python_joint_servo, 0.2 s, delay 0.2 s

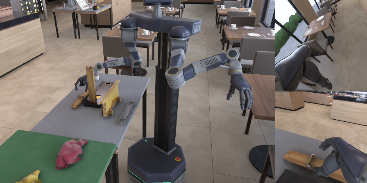R joints -35 -32 71 92 46 -33 23, 343 -509 87, 48 22 -85, 50 -87 5, 64, tips 15 7 125, 24 86 125, 6 86 125, -10 40 66, -21 39 60. L joints 37 76 72 100 -35 -98 -60, 216 659 361, 14 4 -99, -49 -86 -10, 96, tips 15 12 123, 21 -106 124, 4 -106 125, -13 -107 122, -28 -104 102. Torso joints 668. Base. Camera 1295 1019 963, -64 -61 -46, -68 73 -1
right.servo_j([-0.610, -0.567, 1.231, 1.599, 0.811, -0.573, 0.404])
right.gripper.move(0.064)
right.move_thumb(0.015, 0.007, 0.125)
right.move_index(0.024, 0.086, 0.125)
right.move_middle(0.006, 0.086, 0.125)
right.move_ring(-0.010, 0.040, 0.066)
right.move_little(-0.021, 0.039, 0.060)
left.servo_j([0.647, 1.320, 1.256, 1.752, -0.618, -1.707, -1.053])
left.gripper.move(0.096)
left.move_thumb(0.015, 0.012, 0.123)
left.move_index(0.021, -0.106, 0.124)
left.move_middle(0.004, -0.106, 0.125)
left.move_ring(-0.013, -0.107, 0.122)
left.move_little(-0.028, -0.104, 0.102)
torso.move(0.668)
base.move(0.000, 0.000, 0.000)

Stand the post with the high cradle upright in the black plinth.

right.servo_j([-0.621, -0.540, 1.242, 1.579, 0.747, -0.626, 0.443])
right.move_index(0.024, 0.087, 0.125)
base.move(0.000, 0.000, 0.001)
